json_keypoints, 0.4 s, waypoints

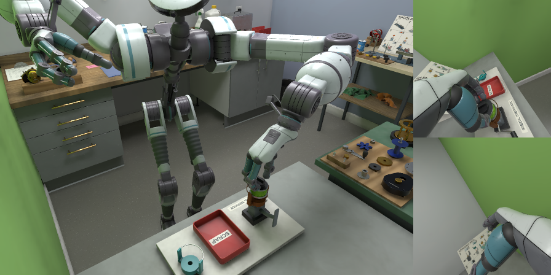R 595 -348 518, 57 73 -38, 82 -54 19, 119, tips 21 -14 152, 30 130 154, 6 130 155. L 725 49 173, 0 1 -100, -36 93 1, 38, tips 22 -29 153, 33 -87 155, 9 -87 155. Base. Camera 1271 -335 735, -78 31 -54, 37 93 0
{"right": {"points": [526.5, -435.6, 563.8, 538.0, -310.7, 504.6, 651.8, -386.2, 530.7], "thumb": [21.3, -13.6, 151.9], "index": [29.9, 129.6, 153.6], "middle": [5.8, 130.3, 154.5]}, "left": {"points": [724.9, 47.7, 293.4, 714.4, 75.6, 173.6, 735.5, 21.5, 173.2], "thumb": [21.6, -28.8, 153.1], "index": [33.3, -87.4, 154.7], "middle": [9.4, -87.2, 154.6]}, "base": [0.0, 0.0, 0.000]}

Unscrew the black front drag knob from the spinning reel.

{"right": {"points": [526.6, -436.0, 563.8, 538.1, -311.1, 504.7, 651.8, -386.6, 530.8], "thumb": [21.2, -13.5, 151.9], "index": [30.0, 129.5, 153.6], "middle": [5.7, 130.2, 154.5]}, "left": {"points": [727.4, 48.9, 293.8, 734.6, 77.2, 173.9, 718.5, 21.3, 173.8], "thumb": [21.6, -29.0, 153.1], "index": [33.5, -88.0, 154.7], "middle": [9.5, -87.2, 154.0]}, "base": [0.1, -0.1, 0.000]}
